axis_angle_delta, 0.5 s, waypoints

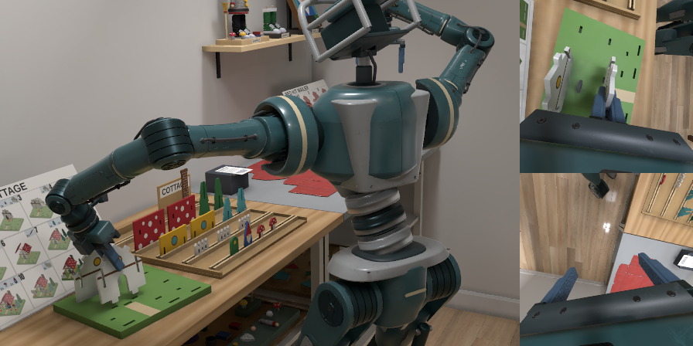R 361 -328 1257, 0 0 -100, 58 82 0, 110. L 201 570 910, 4 -49 -87, -92 -36 16, 6. Base. Camera -1243 1032 1510, 83 -49 -26, -51 -86 -3

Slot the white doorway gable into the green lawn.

right position: 0.0 0.0 0.0; rotation: 0.08 0.65 0.76 0.6
left position: 0.0 0.0 -1.2; rotation: 0.24 0.66 -0.71 0.7; gripper: 0.0
